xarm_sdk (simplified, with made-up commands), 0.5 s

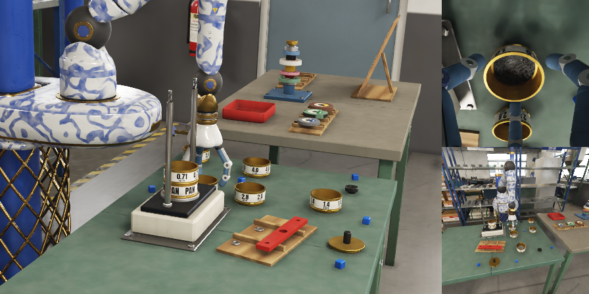R 345 75 782, -1 0 -100, 50 87 -1, 85, tips 0 -50 147, 44 26 147, -44 26 147. Base. Camera 903 -1625 1384, -28 92 -28, 95 30 4
arm.set_servo_cartesian([344.6, 75.3, 781.7, -179.6, -0.3, 150.0])
arm.set_gripper_position(511)
arm.move_thumb(0.0, -50.3, 146.6)
arm.move_index(43.8, 25.6, 146.9)
arm.move_middle(-44.2, 25.6, 146.7)
base.move(0.0, 0.0, 0.0)

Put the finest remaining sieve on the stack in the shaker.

arm.set_servo_cartesian([344.7, 74.7, 775.1, -179.7, -0.2, 149.9])
arm.set_gripper_position(363)
arm.move_thumb(0.0, -43.5, 146.6)
arm.move_index(35.8, 21.1, 146.9)
arm.move_middle(-39.1, 23.0, 146.8)
base.move(-0.2, -0.1, 0.0)
